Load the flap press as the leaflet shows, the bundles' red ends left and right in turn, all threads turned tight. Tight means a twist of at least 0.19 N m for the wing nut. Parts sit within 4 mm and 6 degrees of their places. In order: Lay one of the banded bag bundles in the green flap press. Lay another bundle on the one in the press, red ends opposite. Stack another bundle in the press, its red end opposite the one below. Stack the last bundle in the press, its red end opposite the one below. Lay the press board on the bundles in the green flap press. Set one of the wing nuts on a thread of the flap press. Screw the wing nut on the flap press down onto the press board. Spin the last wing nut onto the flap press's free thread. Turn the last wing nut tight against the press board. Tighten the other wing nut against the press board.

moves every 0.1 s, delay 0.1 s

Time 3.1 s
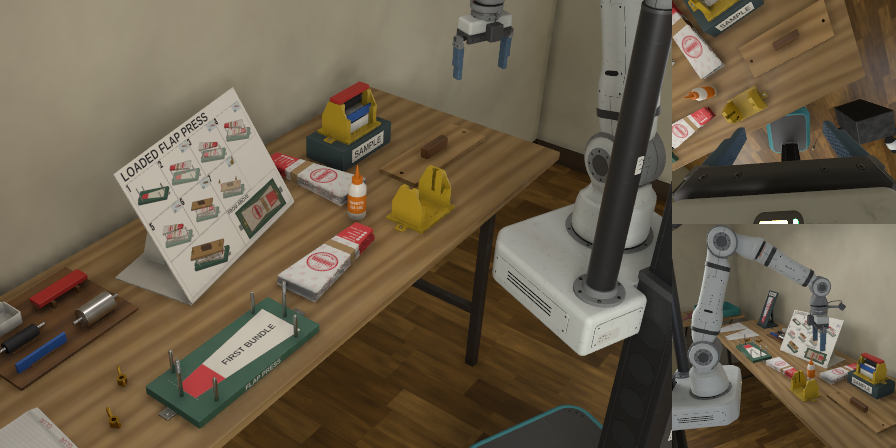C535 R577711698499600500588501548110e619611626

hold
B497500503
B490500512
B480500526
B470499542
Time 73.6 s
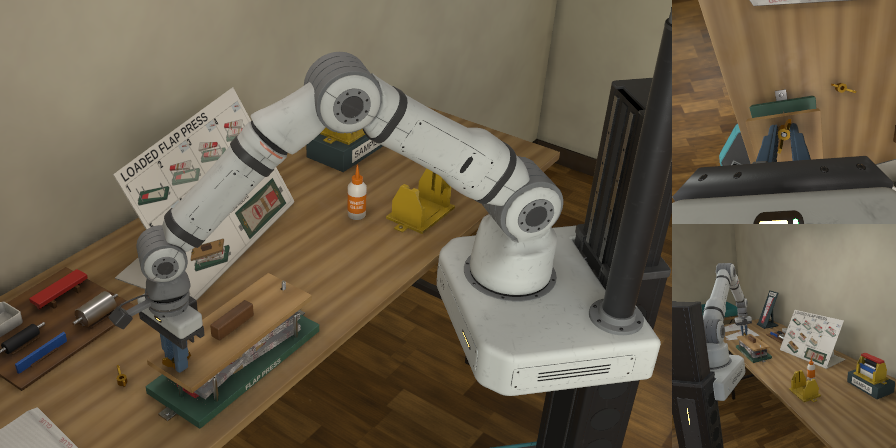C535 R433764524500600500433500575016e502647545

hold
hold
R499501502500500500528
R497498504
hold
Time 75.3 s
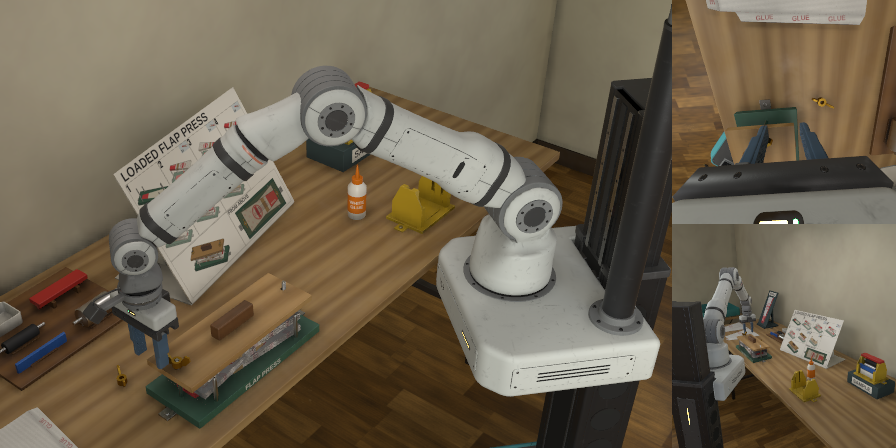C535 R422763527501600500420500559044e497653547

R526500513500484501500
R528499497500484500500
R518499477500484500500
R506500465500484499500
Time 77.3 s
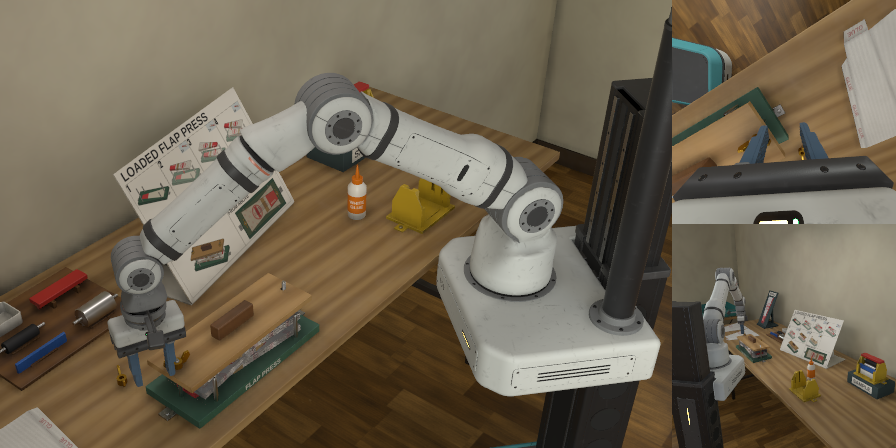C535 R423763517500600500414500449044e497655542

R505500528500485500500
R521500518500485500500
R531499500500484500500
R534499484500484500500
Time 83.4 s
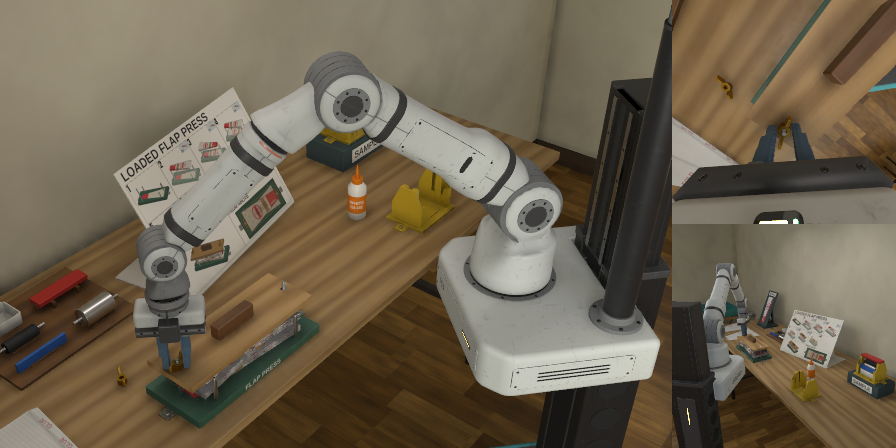C535 R433764523500600500599500510032e502647546

hold
hold
hold
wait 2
R501491500
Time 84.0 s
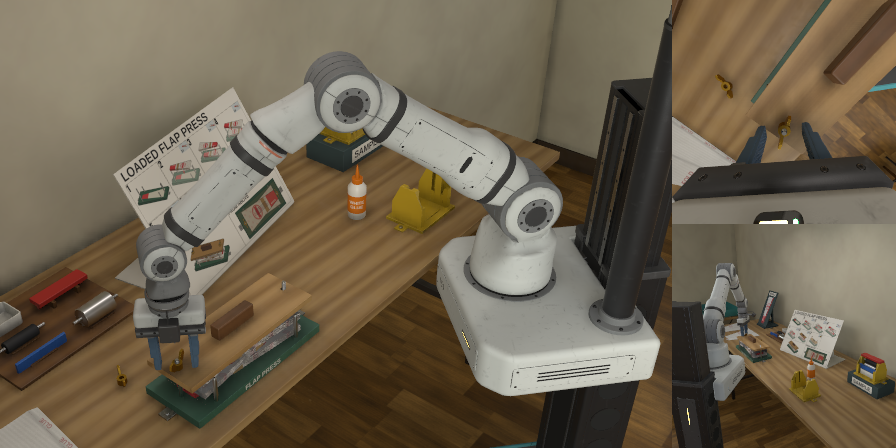C535 R433764523500600500599500510050e502647546

R499482501500499500497
R490472505500492501500
R478469511501483500490
R460475519501470500500
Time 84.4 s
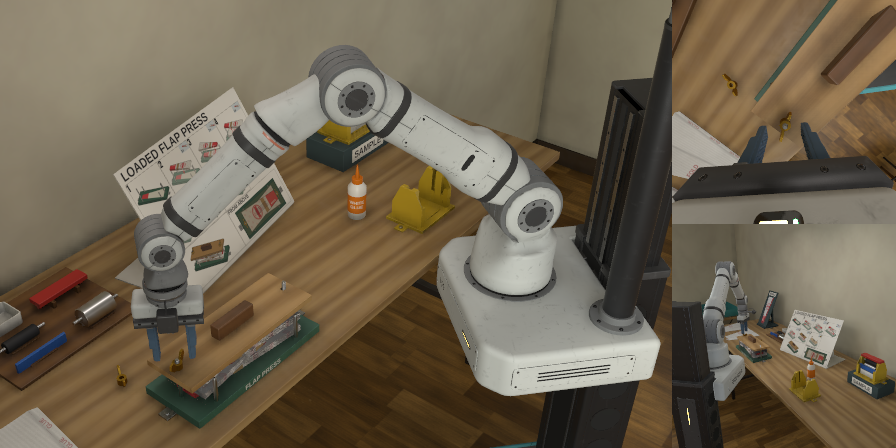C535 R432758524500600500599500515047e504645547

R448487525500461499497
R447509525500460499500
R454529522500464500500
R470543514500476501500
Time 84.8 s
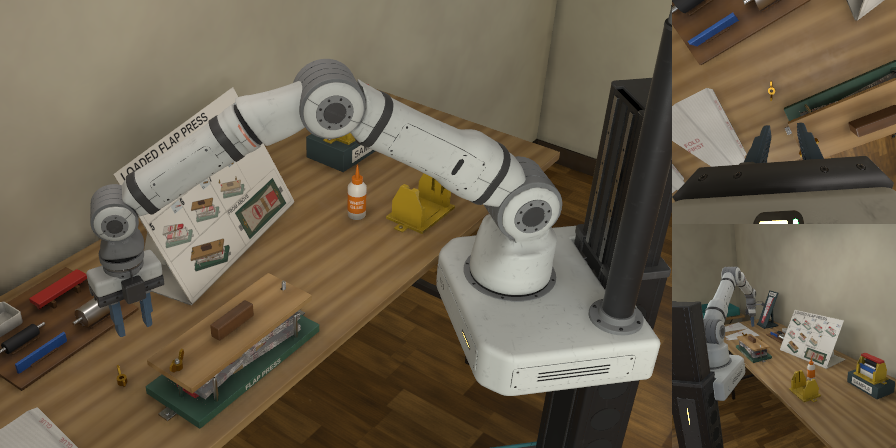C535 R410754534501600500576499565037e491661552

R485547507500488501500
R495538502500495500500
R499526500
R500513500
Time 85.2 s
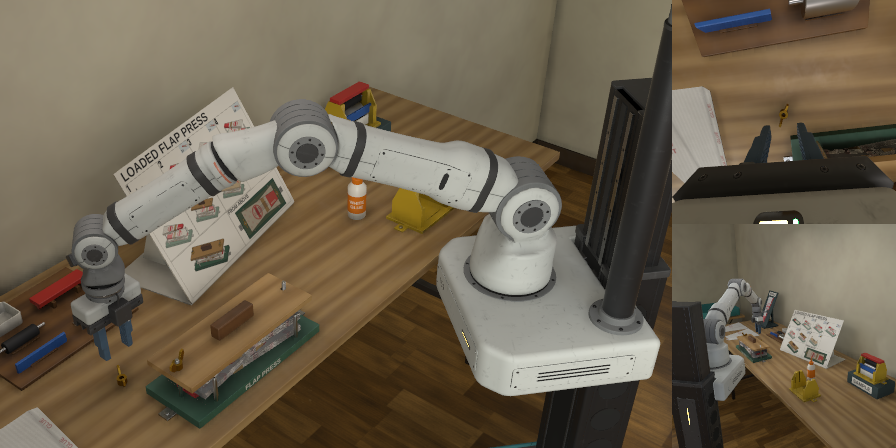C535 R404771536501600500564500577037e486673552

R501505500
R500501500
hold
hold
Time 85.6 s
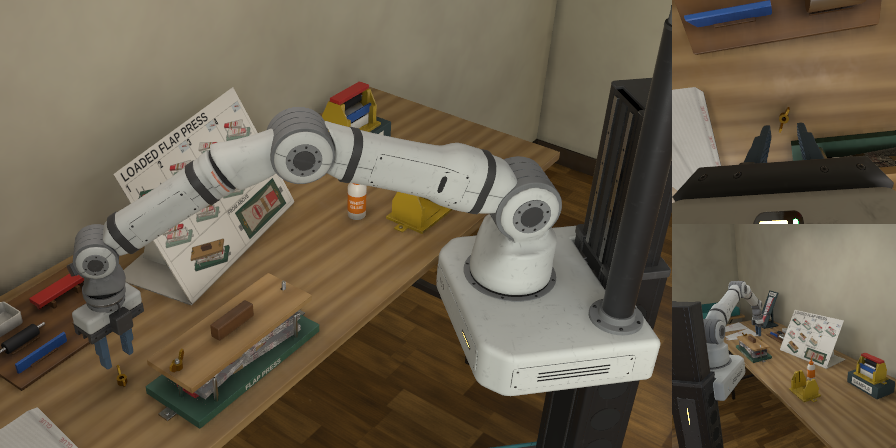C535 R404773536501600500564500577037e485673552

hold
R501507500500502501500
R501516500500503501500
R501524500500503500500
R500525499500502500500
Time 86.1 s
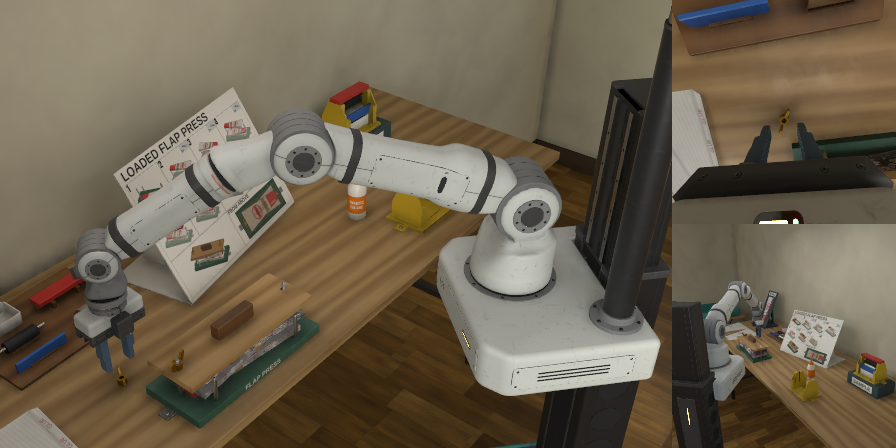C535 R404778536500600500566500575037e484676552

R501524500
R500518500500501500500
R500510500
R500503500
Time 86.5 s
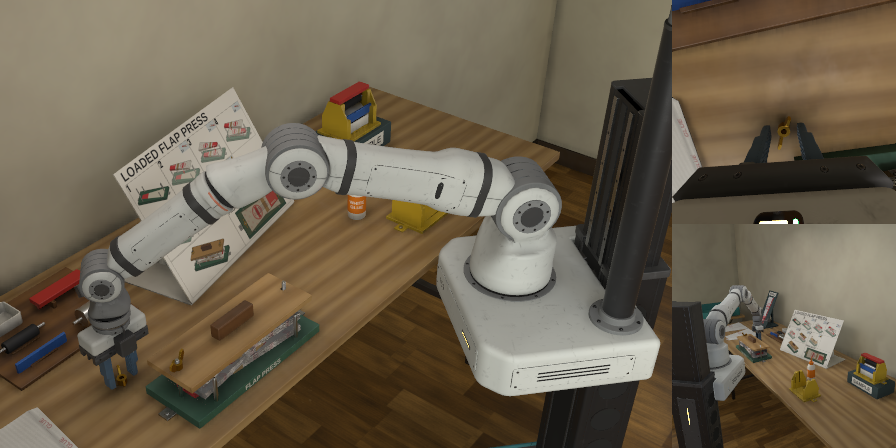C535 R404786536500600500567500574037e483681552

hold
R500500500500500500463
R500500500
hold
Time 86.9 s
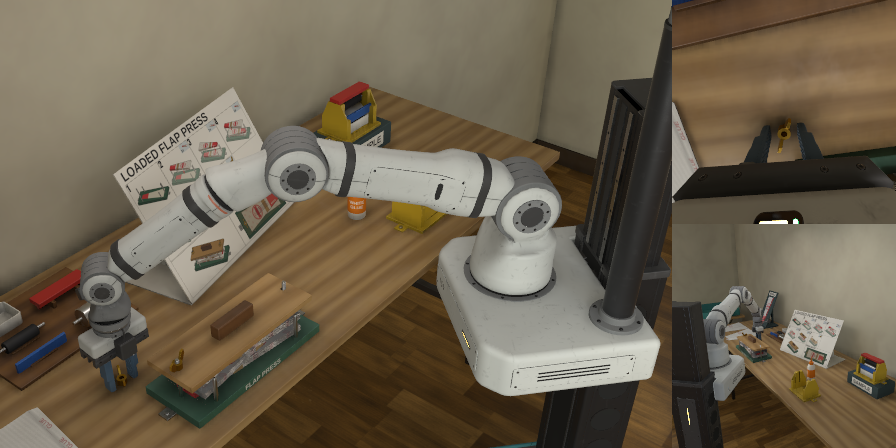C535 R404787536500600500568500574037e483682552

hold
hold
hold
hold
